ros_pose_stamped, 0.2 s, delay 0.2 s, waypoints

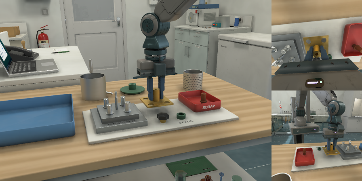R 638 48 65, -1 0 -100, -27 -96 0, 24. Base. Camera 24 495 333, 81 -49 -31, -53 -85 -3
pose: {position: {x: 0.6382, y: 0.0481, z: 0.0652}, orientation: {x: -0.990, y: 0.138, z: 0.004, w: 0.001}}
gripper: {position: 0.0238}
base: {forward: 0.0000, left: 0.0000, turn_left: 0.000}

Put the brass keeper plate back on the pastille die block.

pose: {position: {x: 0.6425, y: 0.0735, z: 0.1297}, orientation: {x: -0.991, y: 0.133, z: 0.004, w: -0.002}}
gripper: {position: 0.0137}
base: {forward: 0.0005, left: 0.0000, turn_left: 0.001}
